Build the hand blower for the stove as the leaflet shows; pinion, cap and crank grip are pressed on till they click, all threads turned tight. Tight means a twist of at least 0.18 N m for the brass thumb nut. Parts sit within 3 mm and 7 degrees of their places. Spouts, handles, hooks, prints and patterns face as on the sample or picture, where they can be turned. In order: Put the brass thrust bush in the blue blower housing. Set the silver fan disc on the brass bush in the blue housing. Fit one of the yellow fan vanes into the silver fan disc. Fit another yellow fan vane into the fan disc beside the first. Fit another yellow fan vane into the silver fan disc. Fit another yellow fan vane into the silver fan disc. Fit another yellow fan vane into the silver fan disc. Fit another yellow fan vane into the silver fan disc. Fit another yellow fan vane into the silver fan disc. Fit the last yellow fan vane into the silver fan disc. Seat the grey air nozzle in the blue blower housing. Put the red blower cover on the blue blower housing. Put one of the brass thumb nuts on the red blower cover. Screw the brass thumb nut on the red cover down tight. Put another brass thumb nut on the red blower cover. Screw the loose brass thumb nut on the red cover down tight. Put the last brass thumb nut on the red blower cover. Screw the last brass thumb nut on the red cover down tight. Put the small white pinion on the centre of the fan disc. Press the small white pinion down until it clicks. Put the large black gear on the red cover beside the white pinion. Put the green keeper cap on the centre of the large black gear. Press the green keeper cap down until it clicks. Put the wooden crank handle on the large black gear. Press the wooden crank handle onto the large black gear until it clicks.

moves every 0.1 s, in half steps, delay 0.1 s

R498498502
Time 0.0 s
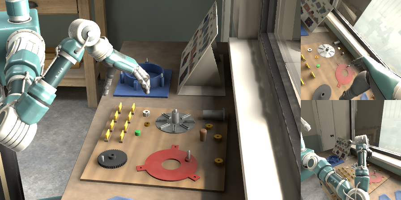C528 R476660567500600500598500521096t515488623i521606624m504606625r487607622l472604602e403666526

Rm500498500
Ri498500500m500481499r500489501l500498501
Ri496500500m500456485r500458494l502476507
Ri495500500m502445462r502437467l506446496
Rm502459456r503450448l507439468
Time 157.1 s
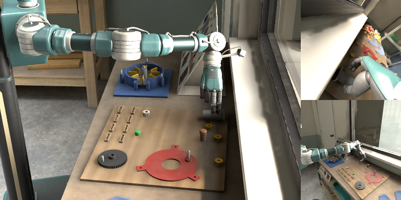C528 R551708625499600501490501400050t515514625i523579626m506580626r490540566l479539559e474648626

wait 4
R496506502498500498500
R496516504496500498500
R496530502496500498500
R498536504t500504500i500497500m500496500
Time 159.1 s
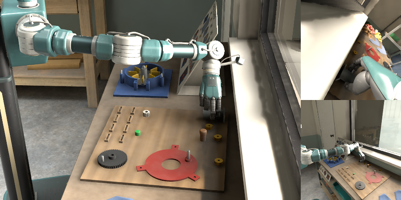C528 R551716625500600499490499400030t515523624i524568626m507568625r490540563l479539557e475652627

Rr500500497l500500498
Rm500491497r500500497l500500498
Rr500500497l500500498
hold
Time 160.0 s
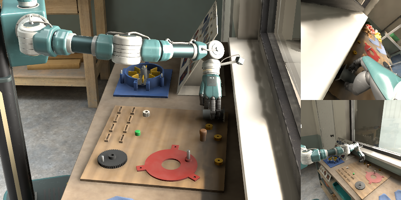C528 R551715625500600499490499400029t515523624i524567625m507568625r491541557l479541552e475652627

R471466518500488500500
R454456527500480500500r500502499e481460449
R439454536500472500500e474456438
R425456543500464500500e468460434
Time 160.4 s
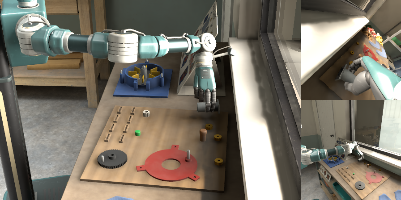C528 R545709629501600499501499400029t515523624i524567625m507568625r490542556l478542551e472647618

R416464550500458500500
R410474554500456502500
R408480558500452502500
R408488560502450502500
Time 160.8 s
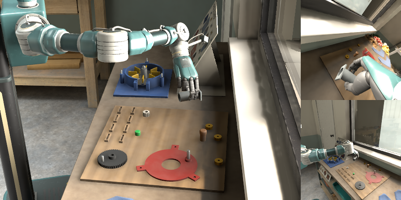C528 R528702639501600499530498405029t515523624i524567625m507568625r490543556l478542551e465640605

R408494560502448500500
R410498562502446500500e476492468
R413500564500442500500e483490481
R419498567500442500500
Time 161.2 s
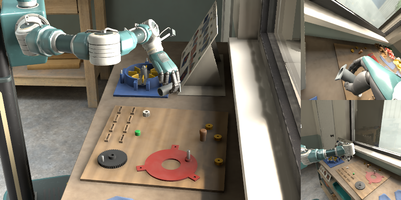C528 R510701651502600500563499422029t515523624i524567625m507568625r490543556l478542551e460639597

R423500567500442500500
R431498567502442500500
R435500568502442502500
R443502566500446500500e505496508
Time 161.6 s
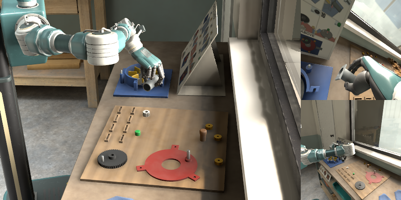C528 R495701665502600501589498455029t515523624i524567625m507568625r490543556l478542551e458638596

R452506561500452500500e507496511
R463510550502462500500e505500508
R473514536502472500500
R483512521502484500500
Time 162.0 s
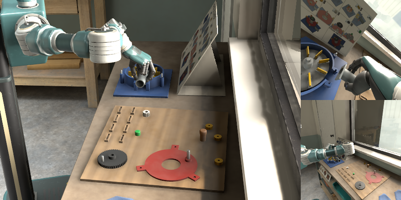C528 R487703676502600501599499484029t515523624i524567625m507568625r490543556l478542551e460638598

R491512509
hold
R498502502500500500500
hold
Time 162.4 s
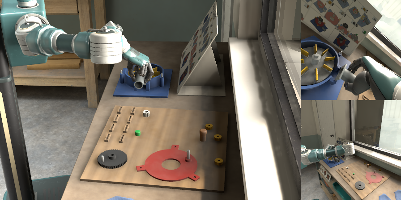C528 R485705678501600502599499489029t515523624i524567625m507568625r490543556l478542551e461639599

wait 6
R500500502
hold
hold
hold
R500504502494502504500
R502508504491502507500
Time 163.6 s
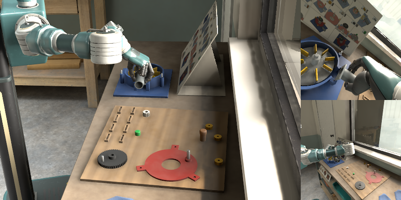C528 R485705678501600502599499489029t515523624i524567625m507568625r490543556l478542551e461639599

R502508506494502506500
R500506502
hold
R498502500
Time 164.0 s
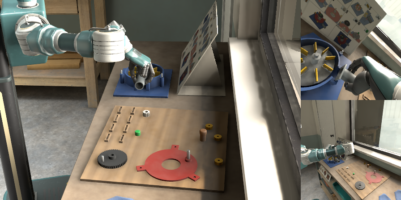C528 R486707678498600498599502488029t515523624i524567625m507568625r490543556l478542551e463639602

R498502502
R500502504
R498502504
R494502504
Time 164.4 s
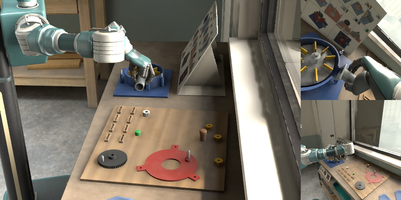C528 R486708678498600498599502488029t515523624i524567625m507568625r490543556l478542551e463639602

R496502502
hold
hold
R496502502
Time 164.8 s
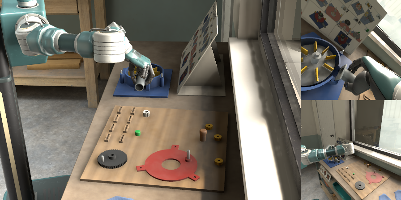C528 R486708678498600498599502488029t515523624i524567625m507568625r490543556l478542551e463639602

R496504502
R498504502
hold
hold
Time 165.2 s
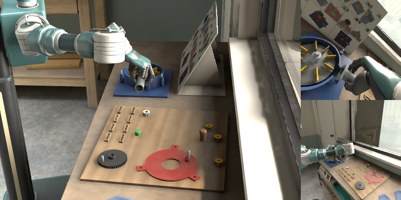C528 R486709678498600498599502488029t515523624i524567625m507568625r490543556l478542551e463640602

hold
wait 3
R498508502t504519495
R498518502
R498530502
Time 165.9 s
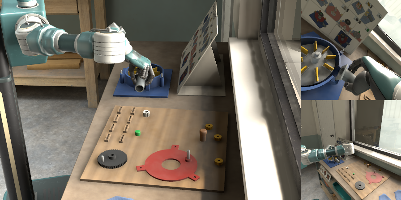C528 R486709678498600498599502488029t514523624i524567625m507568625r490543556l478542551e463640602

R498534504
R498530504
R500522502t502513497i499496499m500494498
R500510500t498496501i500504501m500502501
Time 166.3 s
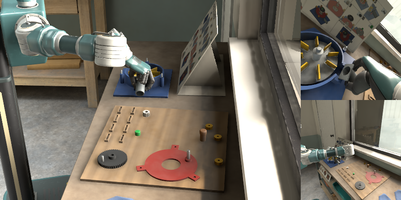C528 R486715679498600498599502488014t517533622i523560623m506563624r490543556l478542551e464644603

Rt497485503i501507501m500507502
Rt497486503i501506501m500507502
Rt499491502i501505501m500505501
Rt500494500i500504500m500504500
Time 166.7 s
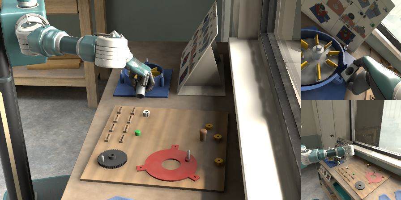C528 R486717679498600498599502488026t515525624i524566624m506567625r490543556l478542551e464645603

Rt500493500i500507501m500507500r500499501l500499501
Ri500508501m500507500r500499502
Ri500507500r500498506l501498505
Ri500504500r500499504l501499504
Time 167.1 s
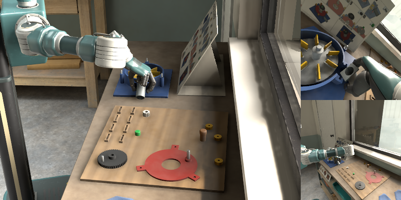C528 R486717678498600498599502488042t515517624i524573626m506575626r490542557l478541552e464644603

Rr500497504l501498504
Rr500498503l500499504
Rr500499503
hold
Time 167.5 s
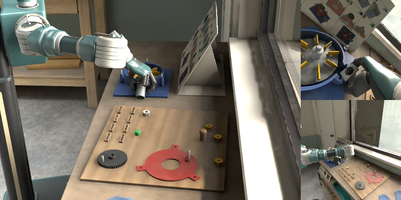C528 R486717678498600498599502488046t515516624i524577625m506577626r490539562l479538557e464644603

Rr500500502
Rr500501502
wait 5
R496498502502500496500t500497500i500503500m500504500
R496498500505502492500e495500490
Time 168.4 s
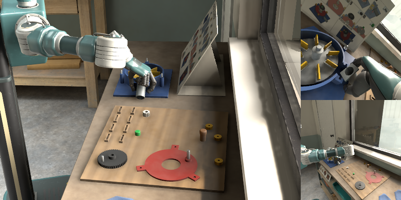C528 R486717678498600498599502488046t515516624i524577625m506577626r490540566l478539559e464644603

R494498498511504487500i500503500
R494496496515506483500
R494498496517506479500
R494498496520506477500
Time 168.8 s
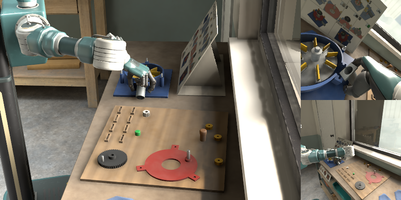C528 R486716678506600505599494486052t515513624i524580626m506581626r490540566l478539559e462646600

R494498496522506477500
R494498496522506477500
R492498495522506477500e481518479
R492498497521506479500e481520479
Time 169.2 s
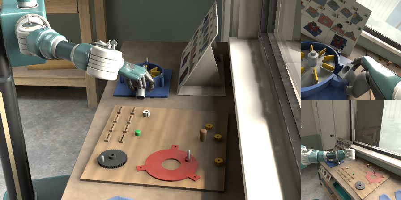C528 R486716677522596518596481480053t515513624i524581625m506581626r490540566l478539559e458651595

R494498498521506479500e481522479
R494500496521506479500
R494500496522506477500
R494500496522506477500
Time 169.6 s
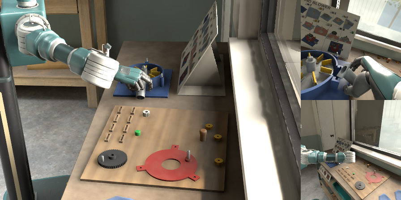C528 R485715677537588531592471472053t515513624i524581625m506581626r490540566l478539559e455656591

R494500498521506479500
R494500498521504481500e473538484
R496500498515504485500
R496500498511502491500
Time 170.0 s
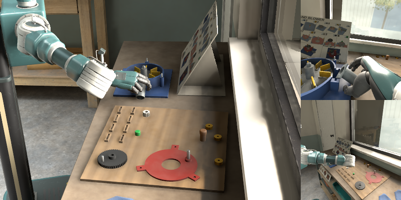C528 R485715677550576542586463464053t515513624i524581625m506581626r490540566l478539559e451663589

R498498502
hold
hold
hold
hold
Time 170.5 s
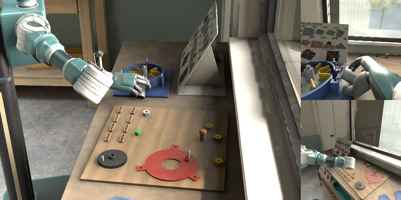C528 R485715676553571545584462462053t515513624i524581625m506581626r490540566l478539559e450665588

hold
R498498500498502498500t500506500i500495500m500494500
R500496500496502498500
Ri500495500m500494500
R498498502498500500500t500504500i500495500m500494500
Rt500504500i500494500m500494500
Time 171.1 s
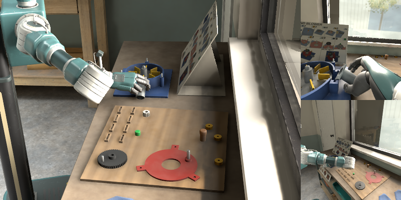C528 R485714676555572544583460461042t515518624i524576626m506575626r490540566l478539559e450665588

Ri500494500m500494500
Rt500504500i500494500m500494500
Rt500504500i500494500m500494500
Rt500500499i500499500m500498499
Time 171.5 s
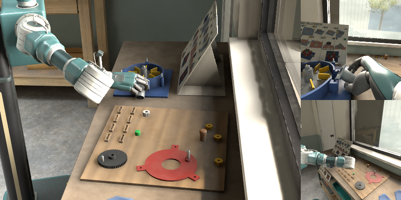C528 R485714676554572543583460461032t515522624i524569626m506568626r490540566l478539559e450665588

Rt500507499i499497499m500496498r500500499
Rt501514497i499494498m500494497r500500497l501501498
Rt501519496i499492498m499492497
Rr500500497l501501497
